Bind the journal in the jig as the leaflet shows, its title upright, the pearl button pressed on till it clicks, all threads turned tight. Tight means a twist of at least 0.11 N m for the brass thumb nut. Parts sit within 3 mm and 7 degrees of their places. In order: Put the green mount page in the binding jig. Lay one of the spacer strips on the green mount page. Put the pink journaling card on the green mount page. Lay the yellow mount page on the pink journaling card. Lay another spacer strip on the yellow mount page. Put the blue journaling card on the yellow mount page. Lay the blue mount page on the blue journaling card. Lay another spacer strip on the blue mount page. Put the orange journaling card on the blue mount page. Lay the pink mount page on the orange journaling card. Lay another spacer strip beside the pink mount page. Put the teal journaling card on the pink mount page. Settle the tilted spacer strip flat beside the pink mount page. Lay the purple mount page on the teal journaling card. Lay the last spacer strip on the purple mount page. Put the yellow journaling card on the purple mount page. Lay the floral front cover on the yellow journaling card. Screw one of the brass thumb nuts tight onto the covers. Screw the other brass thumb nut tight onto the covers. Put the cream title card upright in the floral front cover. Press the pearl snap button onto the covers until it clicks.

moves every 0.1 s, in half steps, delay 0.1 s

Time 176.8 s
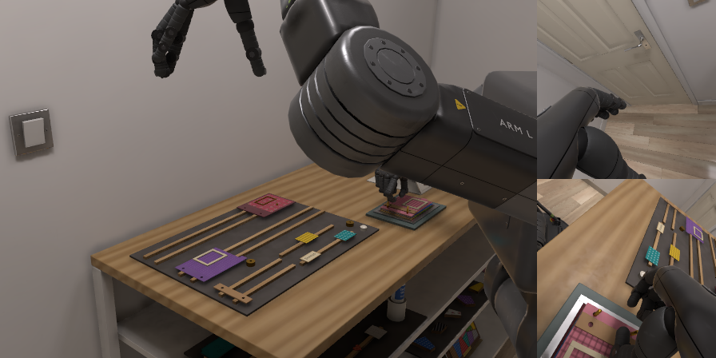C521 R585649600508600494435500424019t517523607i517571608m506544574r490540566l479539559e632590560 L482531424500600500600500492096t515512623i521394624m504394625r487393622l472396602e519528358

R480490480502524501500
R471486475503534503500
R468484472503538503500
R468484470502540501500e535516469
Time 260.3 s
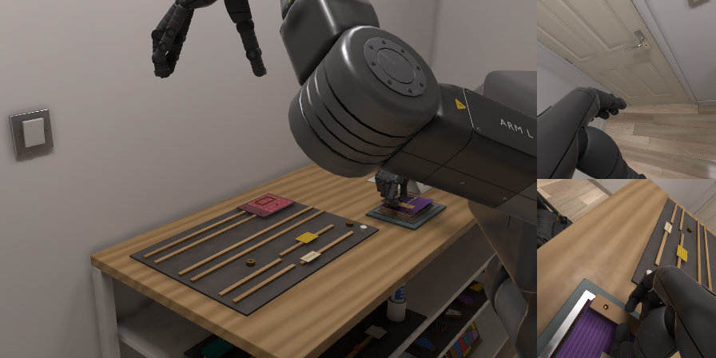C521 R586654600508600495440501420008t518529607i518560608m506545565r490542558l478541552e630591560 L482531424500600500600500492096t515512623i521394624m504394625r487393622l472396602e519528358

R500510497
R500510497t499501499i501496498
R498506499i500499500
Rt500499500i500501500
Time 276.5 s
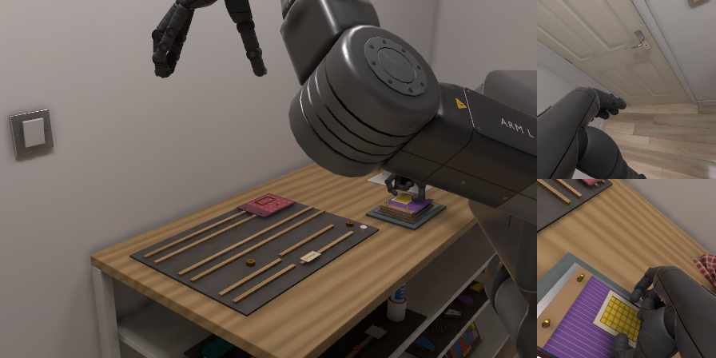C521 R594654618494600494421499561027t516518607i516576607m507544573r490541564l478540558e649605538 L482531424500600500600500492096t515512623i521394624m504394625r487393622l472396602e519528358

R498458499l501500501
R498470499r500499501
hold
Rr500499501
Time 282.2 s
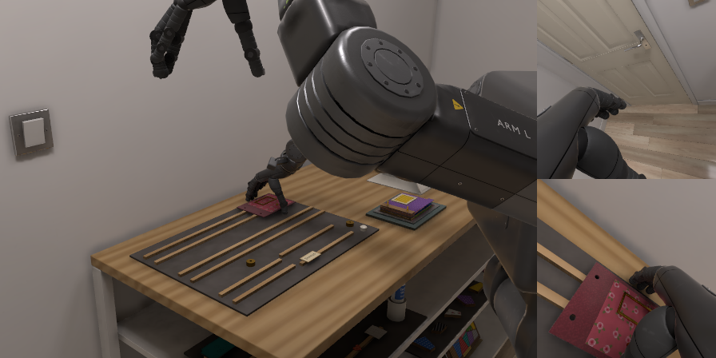C521 R496659615497600502423497563096t515481620i521612621m504613621r488614618l472611598e582604557 L481531424500600500600500492096t515512623i521394624m504394625r487393622l472396602e519528358

Rt500511505i500490505m500490504r500489504
Rt500512504i500487504m500488503r500488503
Rt500503501i500498501m499500500r500494501
Rt500506502i500499501m500502500r500498500
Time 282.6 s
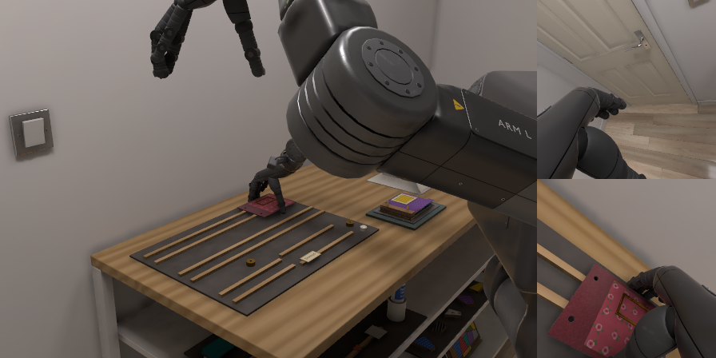C521 R496659615497600502423497563096t515486622i521604625m504604625r488603621l472602604e582603557 L482531424500600500600500492096t515512623i521394624m504394625r487393622l472396602e519528358

Rt500507502
Ri500497501m500499501l501499501
R503498497t500508502i500497501m500498501r500498501
R501496498t500511503i500495501m500494500l500498501
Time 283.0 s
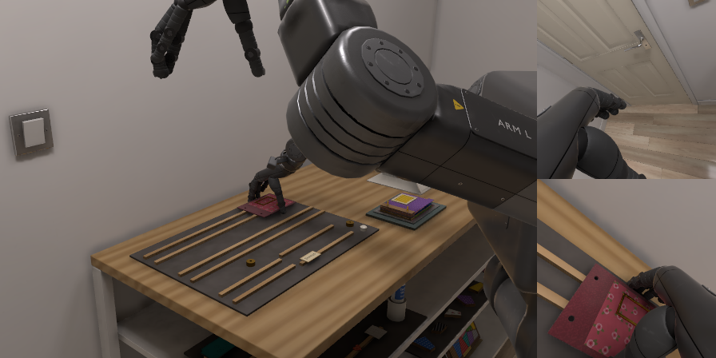C521 R496659615497600502423497563096t515487623i521604625m504606625r488603621l472600604e582603557 L482531424500600500600500492096t515512623i521394624m504394625r487393622l472396602e519528358

Ri500493502m500494500l500497502
R501496498r500498500
R501494498m500498501
R501490498
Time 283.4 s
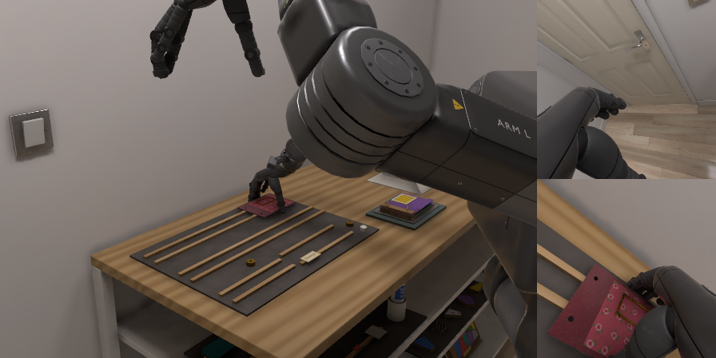C521 R496659615497600502423497563096t515488623i521603625m504603625r488603621l473596607e582603557 L481531424500600500600500492096t515512623i521394624m504394625r487393622l472396602e519528358

R501484498
R503476497
R503466497
R503468497
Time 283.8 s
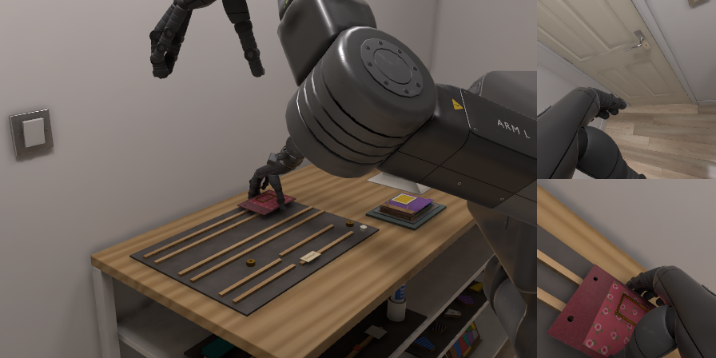C521 R496655615497600502423497563096t515488623i521603625m504603626r488603621l473596607e583602558 L481531424500600500600500492096t515512623i521394624m504394625r487393622l472396602e519528358

R501480498
hold
hold
hold
hold
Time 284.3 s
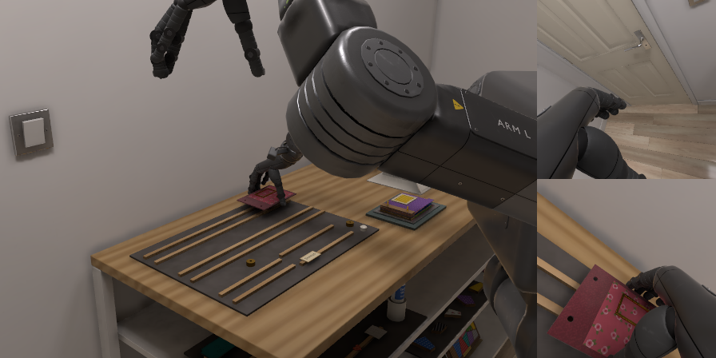C521 R496653615497600502423497563096t515488623i521603625m504603626r488603621l473596607e584602558 L481531424500600500600500492096t515512623i521394624m504394625r487393622l472396602e519528358

hold
R505496497
hold
R504494498
Rt499509503m500498500r500497501
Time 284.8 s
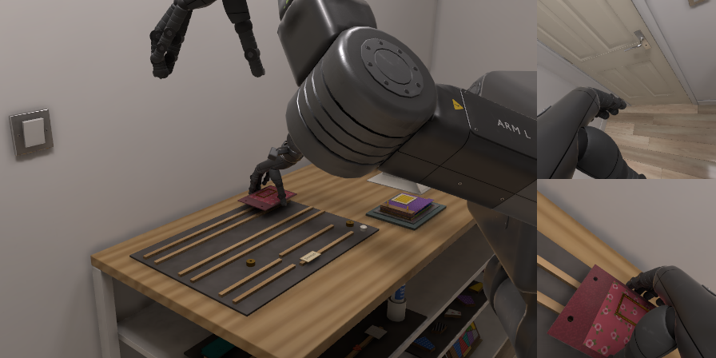C521 R497653615497600502423497563096t515488623i521603625m504603626r488603621l473596607e584602559 L481531424500600500600500492096t515512623i521394624m504394625r487393622l472396602e519528358

hold
R503496497
R515490498
R533484499
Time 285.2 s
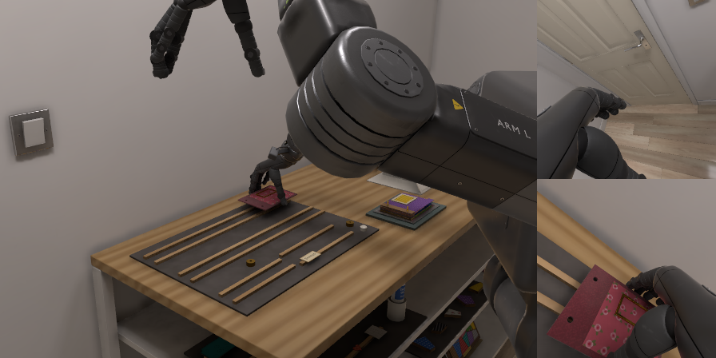C521 R497652615497600502423497563096t515487623i521603625m504603625r488602622l473596607e586602559 L481531424500600500600500492096t515512623i521394624m504394625r487393622l472396602e519528358

R562474499
R589464498
R606466497
R609476497499500502500
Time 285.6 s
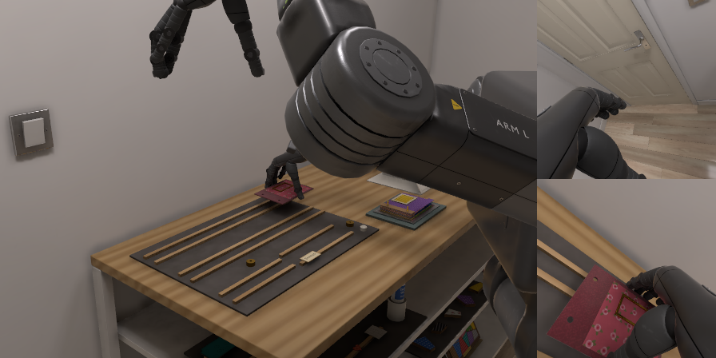C521 R514646615497600502423496563096t515487623i521603625m504603625r488602622l473596607e604598563 L482531424500600500600500492096t515512623i521394624m504394625r487393622l472396602e519528358

R612488497e600504483
R615494497
R616500498
R618500499498500499500
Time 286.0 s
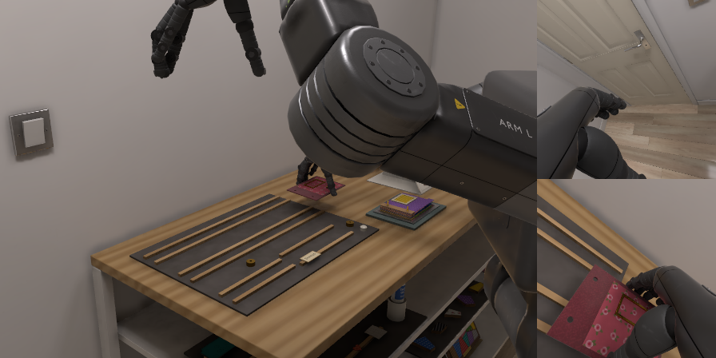C521 R537645615496600502423495563096t515487623i521603625m504603625r488602622l473596607e624600558 L482531424500600500600500492096t515512623i521394624m504394625r487393622l472396602e519528358

R618500499
R616500498497500500500
R616500498
R615500499
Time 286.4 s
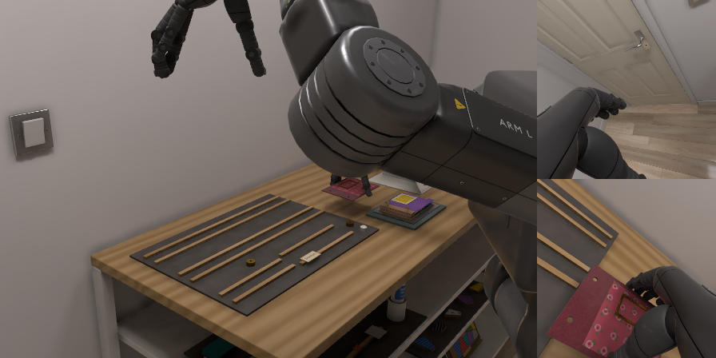C521 R561645615495600501423496563096t515487623i521603625m504603625r488602622l473596607e641602548 L482531424500600500600500492096t515512623i521394624m504394625r487393622l472396602e519528358

R613502498
R610504498
R609508497
R605512499499500502500e530514454
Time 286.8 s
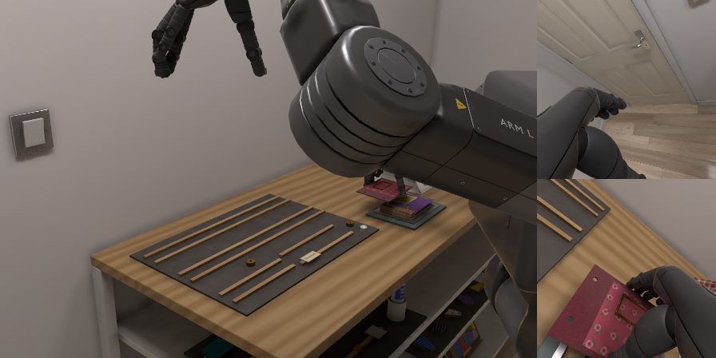C521 R585646615495600501423496563096t515487623i521603625m504603625r488602622l473596607e652602538 L482531424500600500600500492096t515512623i521394624m504394625r487393622l472396602e519528358

R582512497e516518464
R551508497e507512480
R524502500
R508500499
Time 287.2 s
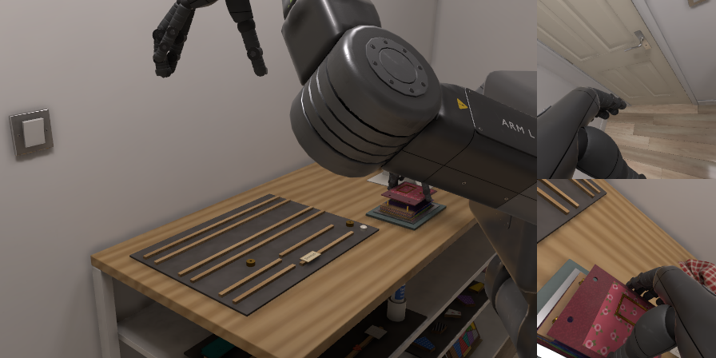C521 R598649615494600500423495563096t515487623i521603625m504603625r488602622l473596607e655604532 L482531424500600500600500492096t515512623i521394624m504394625r487393622l472396602e519528358

Rt500510503i499495501r500499500
hold
hold
hold
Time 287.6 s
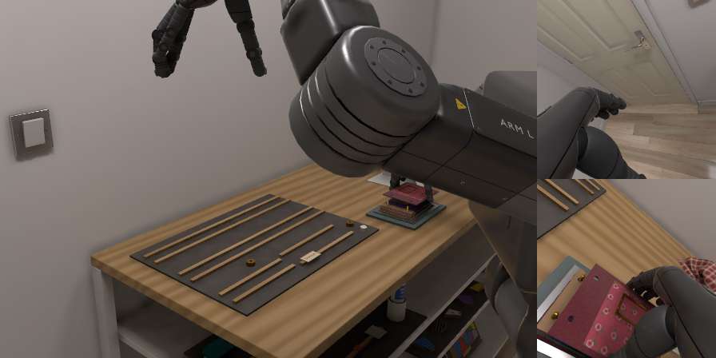C521 R598649615494600500423495563096t515488623i521603625m504603625r488603621l473596607e655604532 L482531424500600500600500492096t515512623i521394624m504394625r487393622l472396602e519528358

R496498499
R493498499
hold
hold
hold
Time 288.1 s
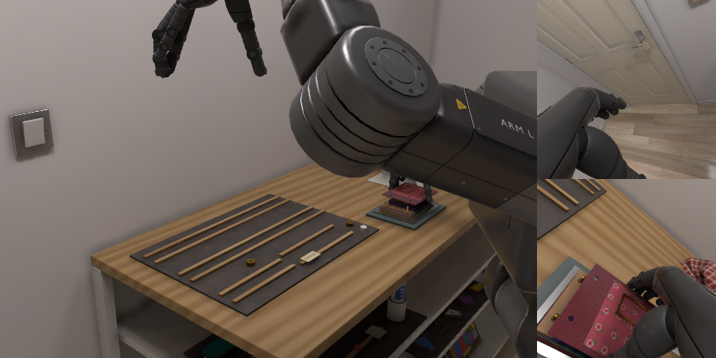C521 R597649615494600500423495563096t515488623i521603625m504603625r488603621l473596607e655604532 L482531424500600500600500492096t515512623i521394624m504394625r487393622l472396602e519528358

R491500486500500494500
R484502476501498490500
R486502480r501497501
R492502491
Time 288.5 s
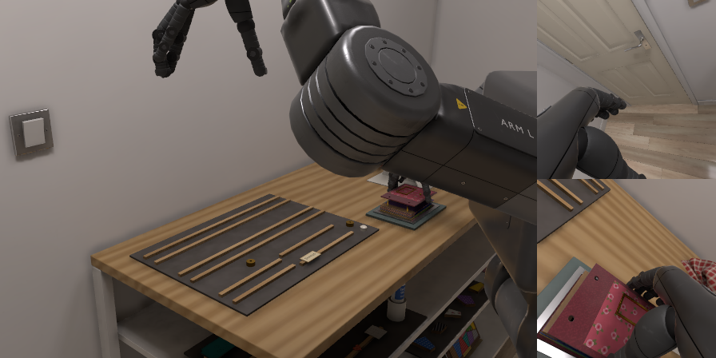C521 R595649612499600501422499563096t515488623i521603625m504603625r488603621l473596607e655604532 L482531424500600500600500492096t515512623i521394624m504394625r487393622l472396602e519528358

R497500497
hold
Rr500499500
hold
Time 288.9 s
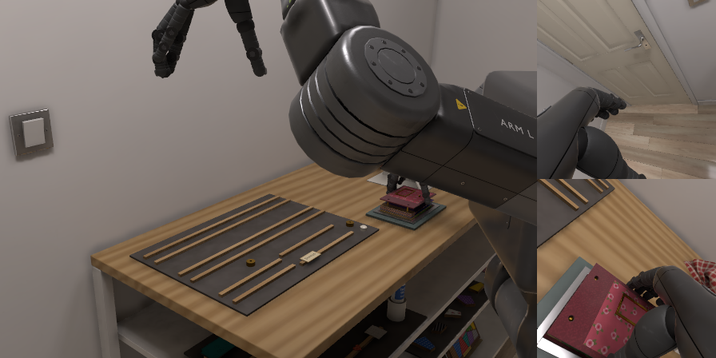C521 R595650612499600501422499563096t515488623i521603625m504603625r488603622l473596607e655604532 L482531424500600500600500492096t515512623i521394624m504394625r487393622l472396602e519528358

hold
R498498499501500498500
R498500499503500497500
R498504499
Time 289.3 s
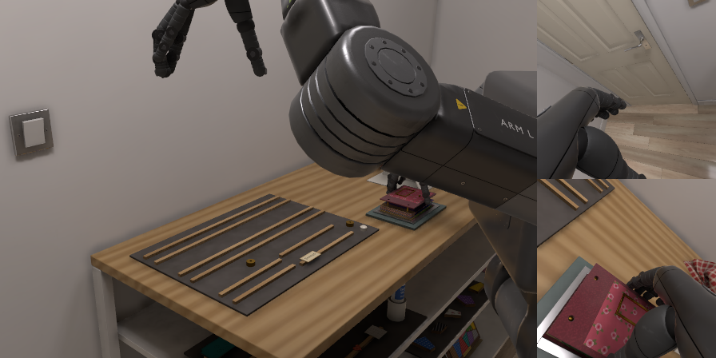C521 R595650612500600501422499563096t515488623i521603625m504603625r488603622l473596607e655604532 L482531424500600500600500492096t515512623i521394624m504394625r487393622l472396602e519528358

R498506499
R498512499
R497514497
R497510497t499508502i501494502m500497500r500498501
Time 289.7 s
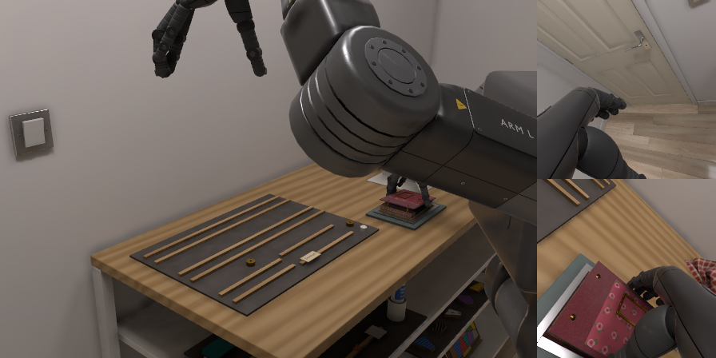C521 R595653612500600502422499563096t515488623i521604625m504603625r488603622l473596607e655605531 L482531424500600500600500492096t515512623i521394624m504394625r487393622l472396602e519528358

R495502496500498500500t499506502i501496501m500498500r500499500l500501500
Rt500502500i500499500m500499500r500499500
R497498497500498500500t501500500i499501500m500501500r500501500
Rt501500500i500502500m500502500r500502500l500501500
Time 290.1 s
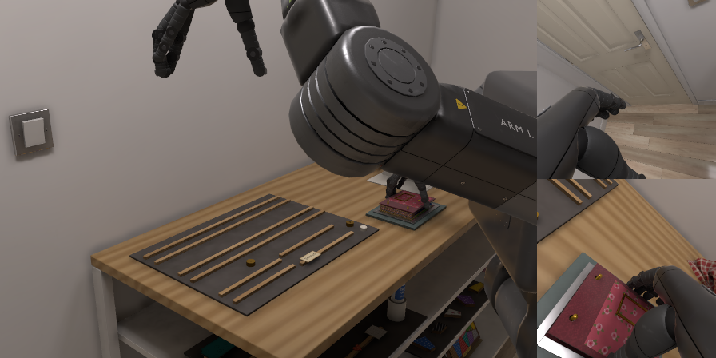C521 R595653612500600502421499562096t515486622i521605624m504604625r488603622l472596606e655606531 L482531424500600500600500492096t515512623i521394624m504394625r487393622l472396602e519528358

Rt500498500i500502500m500503500r500502500l500502499
Rt500497499i500502500m500503500r500503500l500502499
Rt500495497i500506497m500506497r500507497l500506497
Rt500494497i500508496m500506497r500508496l500509495
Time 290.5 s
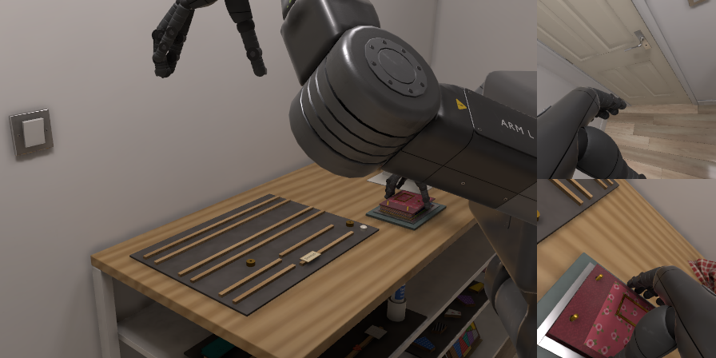C521 R595653612500600502421499562096t515484621i521607624m504608625r488608621l473598605e655606531 L482531424500600500600500492096t515512623i521394624m504394625r487393622l472396602e519528358

Rt500496498i500506497m500505497l499512493
Rt502499499i500504497
hold
Ri501503498
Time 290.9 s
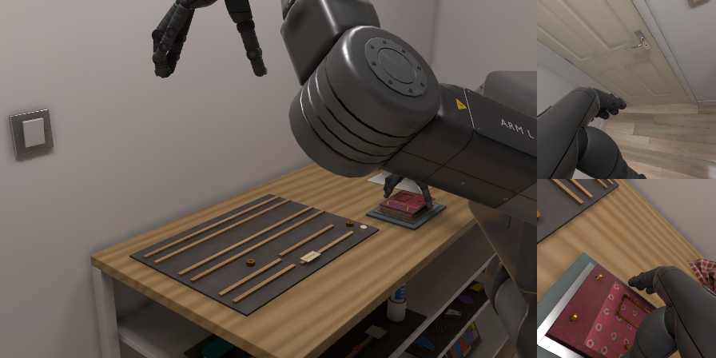C521 R595653612500600502421499562096t517481619i520609623m504613622r488613618l472609599e655606531 L482531424500600500600500492096t515512623i521394624m504394625r487393622l472396602e519528358

R498494499i501504498l500501499
R498482499t498500500
R498468499i500504497
R498460499
